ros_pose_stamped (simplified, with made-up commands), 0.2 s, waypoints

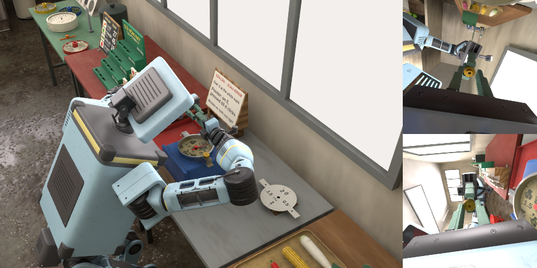R 459 38 333, -1 100 0, 16 0 -99, 26. L 463 63 332, -1 -100 0, 100 -1 0, 30. Base. Camera -245 -1228 1397, 38 68 -62, 86 -50 -2
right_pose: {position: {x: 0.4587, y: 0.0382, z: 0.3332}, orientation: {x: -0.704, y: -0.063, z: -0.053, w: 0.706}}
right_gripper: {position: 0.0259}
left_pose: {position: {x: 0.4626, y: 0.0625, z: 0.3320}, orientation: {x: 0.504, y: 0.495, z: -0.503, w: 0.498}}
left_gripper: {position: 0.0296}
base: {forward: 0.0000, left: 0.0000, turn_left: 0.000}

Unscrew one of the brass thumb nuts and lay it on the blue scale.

right_pose: {position: {x: 0.4688, y: -0.0162, z: 0.3358}, orientation: {x: -0.712, y: -0.031, z: -0.082, w: 0.697}}
right_gripper: {position: 0.0003}
left_pose: {position: {x: 0.4587, y: 0.1050, z: 0.3268}, orientation: {x: 0.568, y: 0.471, z: -0.479, w: 0.476}}
base: {forward: 0.0000, left: 0.0004, turn_left: 0.000}
